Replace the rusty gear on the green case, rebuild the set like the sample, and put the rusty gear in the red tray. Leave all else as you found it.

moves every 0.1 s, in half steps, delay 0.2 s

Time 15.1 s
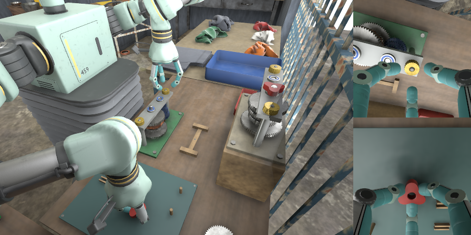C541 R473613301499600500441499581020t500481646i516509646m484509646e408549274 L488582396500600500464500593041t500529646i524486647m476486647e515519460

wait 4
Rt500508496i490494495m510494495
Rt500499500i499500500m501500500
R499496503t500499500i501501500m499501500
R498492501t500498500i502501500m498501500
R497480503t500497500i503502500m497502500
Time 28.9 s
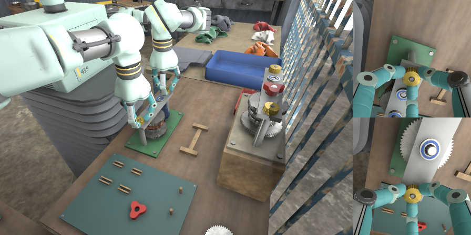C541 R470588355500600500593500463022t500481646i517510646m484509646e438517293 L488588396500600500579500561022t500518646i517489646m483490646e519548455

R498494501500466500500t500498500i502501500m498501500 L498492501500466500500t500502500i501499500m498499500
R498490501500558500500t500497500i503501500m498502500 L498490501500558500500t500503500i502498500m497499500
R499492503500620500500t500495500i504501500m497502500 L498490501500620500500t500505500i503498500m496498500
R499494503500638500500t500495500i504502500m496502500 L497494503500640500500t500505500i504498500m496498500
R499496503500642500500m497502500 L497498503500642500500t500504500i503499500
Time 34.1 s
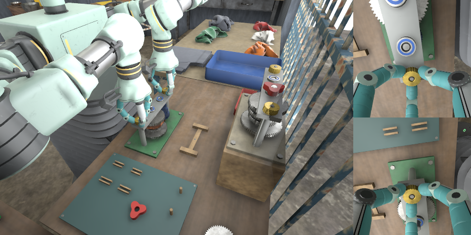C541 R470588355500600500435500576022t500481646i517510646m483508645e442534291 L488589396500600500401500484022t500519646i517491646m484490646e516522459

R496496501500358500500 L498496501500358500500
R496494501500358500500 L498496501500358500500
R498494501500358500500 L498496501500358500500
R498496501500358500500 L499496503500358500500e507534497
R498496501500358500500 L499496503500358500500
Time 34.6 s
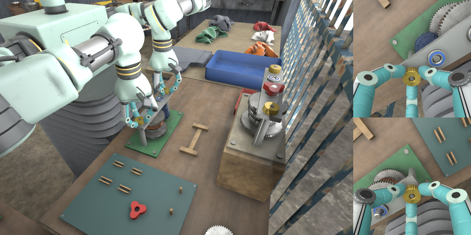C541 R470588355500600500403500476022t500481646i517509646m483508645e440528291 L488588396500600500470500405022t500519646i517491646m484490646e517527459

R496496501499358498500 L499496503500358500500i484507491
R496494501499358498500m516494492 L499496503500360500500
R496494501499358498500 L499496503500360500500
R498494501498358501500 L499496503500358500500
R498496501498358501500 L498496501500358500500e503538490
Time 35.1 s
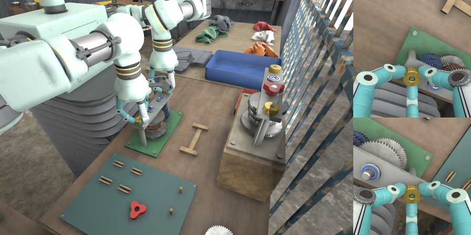C541 R470588355500600500478500402022t500481646i517509646m484509645e439523292 L488588396500600500571500429022t500519646i517490645m483491646e519535458

R498496501500358500500 L498496501500358500500
R498494501500358500500 L497496503500358500500
R498494501500358500500 L497496503500358500500
R499494503500358500500m514493493e498476507 L496496501500360500500i485508492e501542487
R499496503500358500500t500506498i493496497m507497497 L496496501500360500500t500495498i493504497m508504497
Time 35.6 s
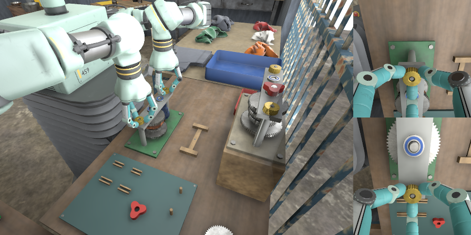C541 R470588355500600500577500436022t500481646i517509646m484509645e438519293 L488588396500600499595500532022t500519646i517490645m484490646e519543456

R499494503499358498500t500499500i501500500m501500500 L496496501501360502500t500501500i500499500m500499500
R496494501499418498500t500498500i502501500m499501500 L497494503500420500500t500501500i501499500m498499500
R496490501500512500500t500497500i502501500m498502500 L498490501500514500500t500502500i502498500m498499500
R498490501500596500500t500497500i503501500m498502500 L498490501500596500500t500503500i503498500m497499500
R499492503500634500500t500497500i503501500m498502500 L498492501500632500500t500503500i503498500
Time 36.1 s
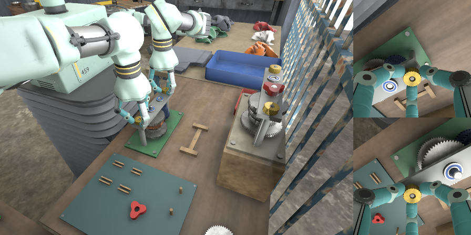C541 R470588355501600500599499511026t500479646i519511646m482510646e437515294 L488588396500600500544500590026t500521646i518489646m482489646e519550454

R499496503500642500500t500498500m498501500 L499496503500640500500t500503500m497498500
R499498503500642500500t500498500i502502500m497501500 L499498503500642500500t500503500i502499500e498464511
R498498501500642500500t500498500 L499498503500642500500m498499500
R498498501500642500500m498501500 L498498501500642500500
R498498501500642500500 L498496501500642500500i501499500
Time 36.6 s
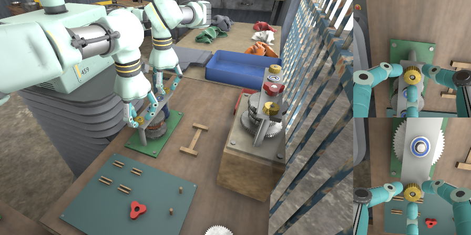C541 R470587355500600500553500415035t500475646i523513646m478512646e438519293 L488587396500600500600500500035t500526646i522487646m478487646e519540457

R498498501500640500500t500499500 L498498501500642500500
R499498503500640500500 L499498503500640500500m499499500
R497498503500642500500e504514494 L499498503500640500500
R499498503499642498500 L499496503500642500500t500501500
R498498501499642498500 L498496501498642501500e496476506
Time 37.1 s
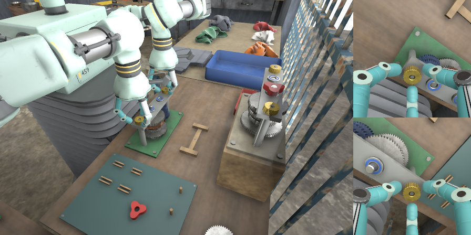C541 R470587355500600500449500414037t500473646i523513646m477513646e439523292 L488587396500600501545501411037t500526646i523486646m477487646e518531458

R498498501500642500500 L498498501498642501500
R499498503500642500500 L498498501500642500500
R499498503500642500500 L499498503500642500500
R497498503500640500500 L499498503500640500500
R496498501500640500500 L499498503500640500500
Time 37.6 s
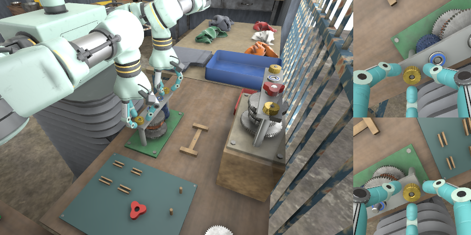C541 R470587355500600500400500507037t500473646i523513646m477513646e440527292 L488587396500600500441500420038t500527646i523486646m476486646e517525459

R498498501500642500500 L498498501500642500500
R498498501500642500500 L498496501500642500500
R499498503500642500500 L498498501500642500500
R499498503500640500500 L499498503500642500500
R499498503500642500500 L496498501500642500500
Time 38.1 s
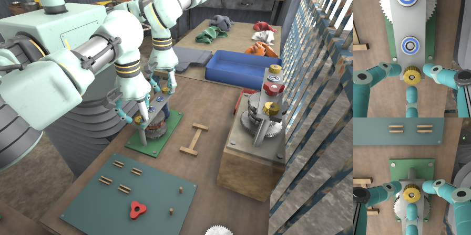C541 R469587355500600500461500592037t500473646i523513646m477513646e442534291 L488587396500600500401500516038t500527646i523486646m476486646e515519459

R499500503500642500500 L499498503500642500500
R498500501500642500500 L498500501500640500500
R498502501500610500500t500508500i493496500m507496500 L498504501500610500500t500492500i493504500m508505500
R498502501500564500500t500501500i498499500m501499500 L498504501500564500500t500499500i499501500m502501499
Rt500505498i492496497m508496497 Lt500494498i493505497m508505497
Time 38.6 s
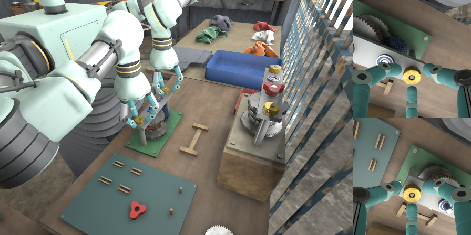C541 R470587355500600500561500579034t500475646i522513646m478512646e444541291 L488588396500600500466500594035t500526646i522487646m478487647e514516459

Rt500504500i496498500m504498500 Lt500496500i497502500m504502500
Rt500503501m503499501 Lt500497501i498501501m502501501
Rt500502501i502501501m498502501 Lt500502501i501499501m499500501
Rt500502499i495497498m505497498 Lt500497498i494504497m507504496
Rt500507496i488493493m512493493 Lt500491495i488507493m513508493
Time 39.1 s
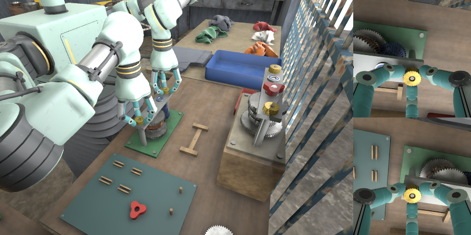C541 R470588355500600500569500573026t500480646i518510647m481511647e444542292 L488588396500600500476500597026t500521647i518489646m482489647e514515459

Rt500511494i482490490m518490490 Lt500492496i490506495m510506494
R497498503500488500500i483491491 L497496503500488500500
R496498501500446500500 L497496503500446500500
R498496501500400500500m516492492 L497496503500400500500i490505495m510506495
R498496501500370500500i485491492 L496496501500370500500
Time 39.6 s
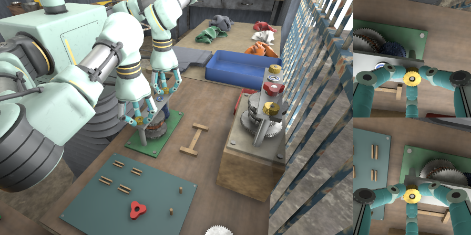C541 R470588355500600500561500579022t500481645i516510645m483509645e444542291 L488588396500600500466500594023t500520645i517490645m484490645e514516459

R498496501500360500500 L496496501500360500500t500493497i489506494m511507494e511526500
R496496501499358498500 L498496501500358500500t500491496i487507493m513508493
R497496503499358498500 L499496503500358500500t500490496i486508493m514509493
R497496503500358500500 L496496501500358500500
R499496503500358500500 L496496501500358500500i486507493
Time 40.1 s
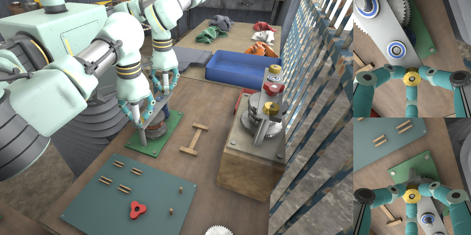C541 R470588355500600500461500592022t500481645i516510645m483509645e442534291 L488588396500600500401500517023t500520645i517491645m484490645e515521459

R498496501500358500500 L496496501500358500500
R498496501499358498500 L498496501499358498500
R496496501499358498500 L498496501499358498500
R497496503500358500500 L498496501499358498500
R496498501500358500500 L498496501500358500500
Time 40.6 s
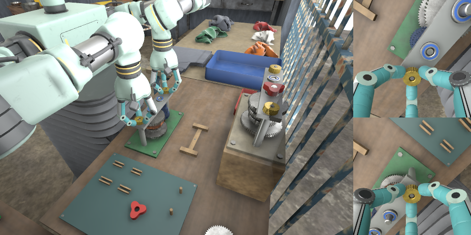C541 R470588355500600500402500518022t500481645i516510646m483509645e441529291 L488588396500600500432500427023t500520645i517490645m484490645e517524459

R498496501500358500500 L498496501500358500500e508536499
R496496501500358500500 L498496501500358500500
R497496503500358500500m516494492 L498496501500358500500
R497496503500358500500 L498496501500358500500
R496498501499358498500 L498496501499360498500
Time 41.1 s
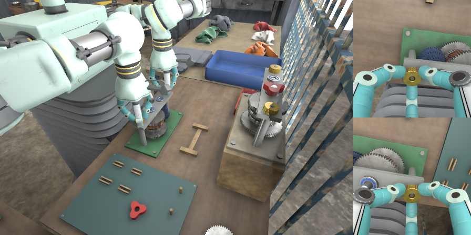C541 R470588355500600500448500414022t500480645i517509646m483509645e439523292 L488588396500600500544500410023t500520645i517490645m484490645e518533458

R496496501499358498500 L499496503499360498500
R496496501500358500500 L499496503500358500500
R496496501498358501500 L499496503500358500500e503542492
R498498501498358501500 L498496501500358500500
R496496501500358500500 L498496501500358500500
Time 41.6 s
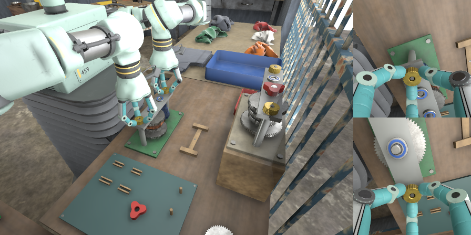C541 R470588355500600500553500415022t500481645i517509646m484509645e438519293 L488588396500600500600500499023t500519645i516490645m484490645e519540457

R496496501500358500500t500507497i489494494m511495495e496480506 L498496501500358500500t500494497i490505495m510507495
R498496501500358500500t500502500i497498499m503498499 L499496503500358500500t500498499i497501499m503502499
R498496501500380500500t500499500i501500500m499500500 L497496503500382500500t500501500i500499500m499499500
R498494501500464500500t500497500i502501500m498501500 L497494503500466500500t500502500i501499500m498499500
R498494501500556500500t500496500i503501500m498502500 L498492501500558500500t500503500i502498500m497499500e501486504
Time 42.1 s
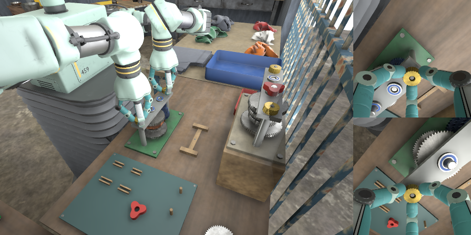C541 R470588355500600500600500507024t500480646i518511646m482510646e437515294 L488588396500600500549500587025t500520645i518490646m483489646e519549455

R499494503500620500500 L498494501500620500500t500503500
R499496503500640500500t500499500 L498496501500638500500i502499500
R499498503500642500500t500499500i502501500m498501500 L499500503502642499500t500502500i502499500m497499500
R498498501500642500500t500498500i502502500m497501500 L499498503500642500500t500502501i503499501
R498496501500642500500t500497501i502502500m497502500 L499496503500642500500t500502501
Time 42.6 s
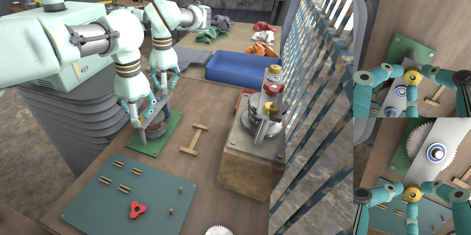C541 R469587355500600500579500438031t500476645i521512646m480512646e438517293 L488587396500600500595500532032t500524645i520488645m480488646e519543456

R496498501500642500500 L496496501500642500500t500502501i502499501m498499501
R499498503500642500500 L498496501500642500500e497470508
R499498503500640500500i501500500e502516499 L498498501500642500500
R499498503500642500500 L498498501498640501500
R499496503500642500500 L499496503498640501500
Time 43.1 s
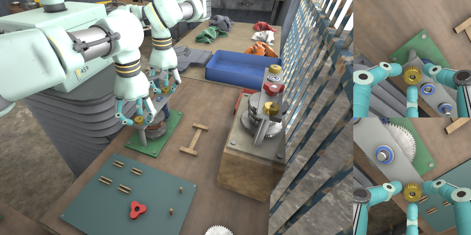C541 R469587355500600500481500402037t500474646i523513646m477513646e439521292 L488587396500600500571500430037t500527647i523487647m477487647e519534458

R497498503500642500500 L499496503500640500500
R498498501500640500500 L499498503500642500500
R498498501500640500500 L498498501500642500500
R498498501500642500500 L498498501500642500500
R499498503500642500500 L498496501500642500500
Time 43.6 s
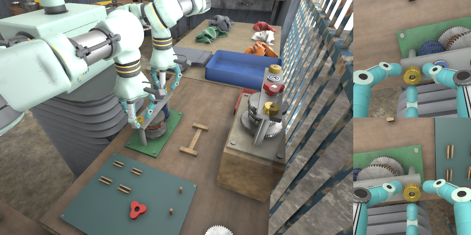C541 R470587355500600500404500472037t500474646i523513646m477514646e439525292 L488587396500600500470500405037t500527647i523487647m477487647e517527459

R499498503500642500500 L499498503500642500500
R499498503500642500500 L499498503498642501500
R498498501500642500500 L499498503498640501500
R498498501500642500500 L498498501500640500500
R496498501500640500500 L498498501500642500500
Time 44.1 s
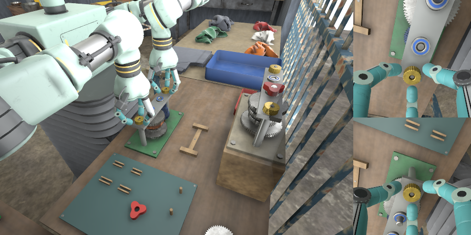C541 R470587355500600500432500573037t500474646i523513646m477514646e441531291 L488587396500600500401500483037t500527647i523487647m477487647e516521460

R499498503500640500500 L498498501500642500500
R499498503500642500500 L498498501500642500500
R499498503500642500500 L499498503500642500500
R498500501500630500500t500505500i496498500m503498500 L499500503500630500500t500495500i496503500m505503500
R498502501500588500500t500510500i490495500m509494500 L498502501500588500500t500494500
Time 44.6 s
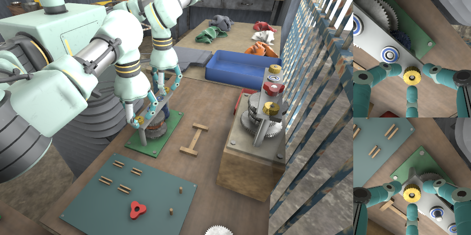C541 R470587355501600500534500594037t500474646i523513646m477514646e443538291 L488587396500600500440500580037t500527647i523487647m477487647e514516460

Rt500503499i495497499m504497499 Lt500495499i494504498m507504498
R499500503t500502500i498499500m501499500 Lt500497500i497502500m504502500
Rt500503499i496498498m503498499 Lt500495500i496502500m504503500
R496498501500500500500t500509497i489494495m510494496 L497498503500500500500t500497499i496502499m504502498
R498498501t500511496i487493494m513493494 Lt500492496i490506495m511506494
Lt500487493i484509490m517510489
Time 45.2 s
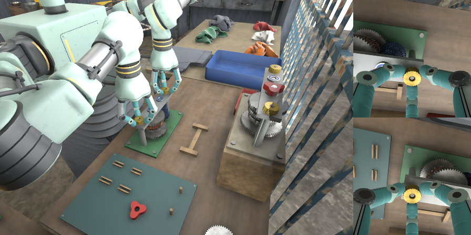C541 R470588355500600500567500574024t500481646i517510646m482510646e444541291 L488588396500600500475500597025t500520647i518490647m482490647e514515459

Ri488493494m513493494 L498498501i484510490m517510490
Rt500510496i487492494m513492494 Li484509491
R499496503500470500500i487492493 L498496501500470500500
R499496503500422500500t500510495i486492493m513492493 L498496501500422500500
R499498503500380500500t500511495m514492493 L498496501500380500500
R498498501500362500500 L498496501499362498500
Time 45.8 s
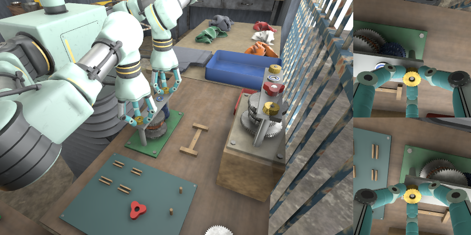C541 R470588355500600500565500576022t500481646i517510646m483510646e444541291 L488588396500600500472500596022t500519646i517490646m483490646e514516459

R498496501500358500500t500513494i485491492m516492492 L498496501499360498500e511528500
R498496501500358500500i484490491m517492491 L498496501499358498500
R497496503500358500500 L498496501498358501500
R497496503500358500500 L498496501498358501500
R497496503500358500500 L499496503500358500500
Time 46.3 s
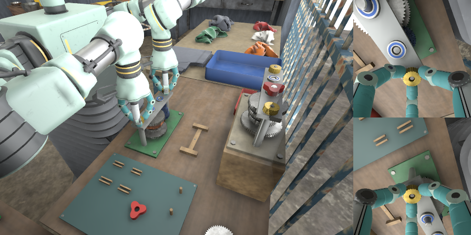C541 R470588355500600500460500592022t500481646i516510646m482509646e441533291 L488588396500600500401500517022t500519646i517491646m483491646e516521459

R497496503500358500500 L499496503500358500500
R497496503500358500500 L498496501500358500500
R496496501500358500500 L498496501500358500500
R496496501500358500500 L498496501500358500500
R496496501500358500500e493472505 L498496501500358500500
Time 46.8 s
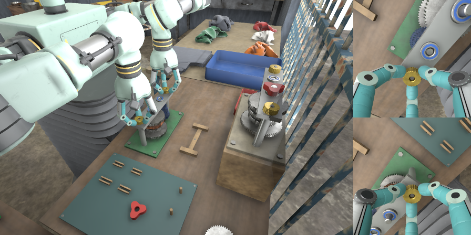C541 R470588355500600500401500517022t500481646i516509646m483509646e440528292 L488588396500600500432500427022t500519646i517491646m483491646e517526459

R496496501500358500500 L499496503500358500500
R496496501500358500500 L499496503500358500500
R496496501500358500500 L499496503502358499500
R496496501500358500500 L498496501502358499500
R496498501500358500500 L496496501500358500500e505540492
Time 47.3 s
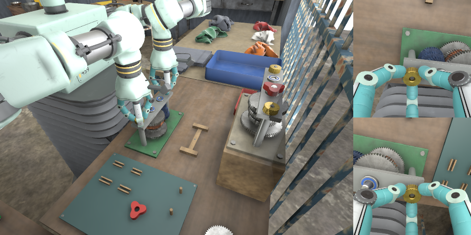C541 R470587355500600500450500414022t500481646i517509646m483509646e439521293 L488588396500600499545500410022t500519646i517491646m483491646e518533459

R496498501500358500500 L496498501500358500500
R498498501500358500500 L496498501500358500500
R498496501499358498500 L498498501500360500500
R498496501500358500500 L498496501500360500500
R498494501500358500500 L498496501500360500500
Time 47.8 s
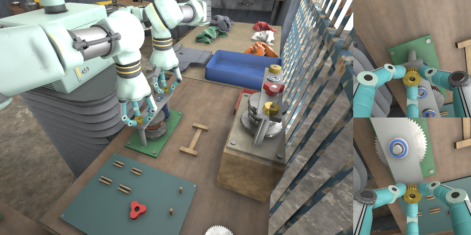C541 R470587355500600500554500416022t500481646i517509646m483510646e438517293 L488588396500600500600500500022t500519646i517490646m483491646e519541457

R498494501500358500500 L498494501500358500500
R498492501500358500500 L498492501500358500500m517508491
R498492501500388500500 L498492501500388500500e500536489
R499494503500436500500e498488505 L497494503500436500500e499522492
L497498503
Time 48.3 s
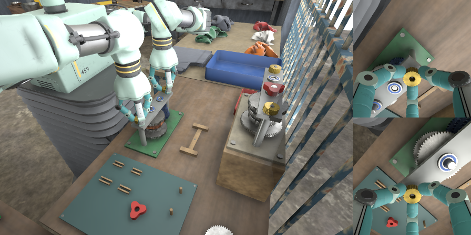C541 R469587355500600500599500510022t500481646i517509646m483510646e437514294 L488587396500600500546500589022t500519646i517490646m484491646e519549454

hold
hold
hold
hold
R498490501t500514493i484492492 L498490501
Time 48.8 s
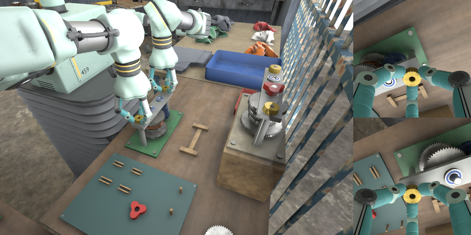C541 R470587355500600500596500528022t500481646i517509646m483510646e437513295 L488587396500600500530500595022t500519646i517491646m484490646e519550454

R498482501 L498484501
R498474501 L498476501t500489495i485508492m516508492
R498472501499502498500t500512494i485491492m515491492 L500472504500502500500
R503472486500518500500 L504474522500510500500
R511476468500538500500 L510480543500520500500
R520492441500564500500 L517496573500532500500
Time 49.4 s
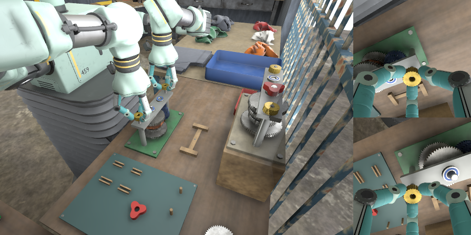C541 R469583355500600500596500527022t500482646i517510646m483510646e435511295 L488583396500600500531500595022t500519646i517490646m484490646e519548453

R528512423500582500500 L524512596500540500500
R531534409500598500500 L528528609500546500500
R532548406500604500500 L527538614500550500500
R531562409498606501500 L526544612500552500500
R529572416498606501500 L528548609502550499500
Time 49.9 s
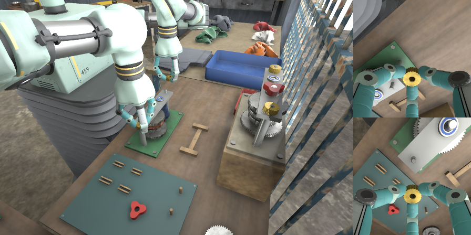C541 R475585339500600501596500471022t500482646i517509646m483510646e427517287 L493585414500600499556500583022t500519646i517490646m484490646e519547479

R524578430497600499500i485493492 L526554606502550499500
R519578443499592498500 L525560602500550500500
R513572461499578498500 L522566595500550500500
R507560474499564498500 L521568586500546500500
R503544486499546498500 L516564569502540499500
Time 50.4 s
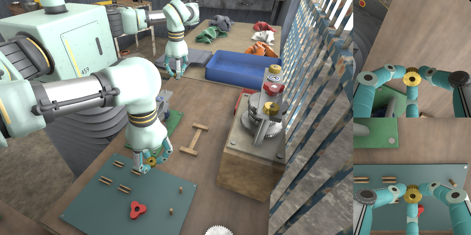C541 R481602322500600500547500412022t500482646i517510646m483510646e425530282 L499597438500600499584501555022t500519646i517490646m484490646e508552509

R502528493499530498500 L513556551500534500500
R499514496500516500500 L506544532500524500500
L503530518499516498500
L499516509
L499504503
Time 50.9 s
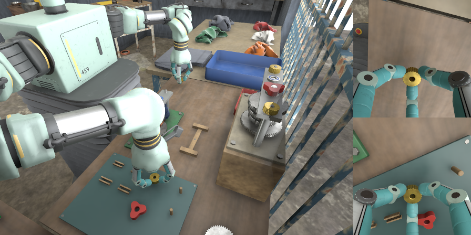C541 R482610320500600500520500402022t500482646i517510646m483510646e425535281 L502611451499600500595501530022t500519646i517490646m484490646e499556522

hold
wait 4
L499498498
hold
hold
hold
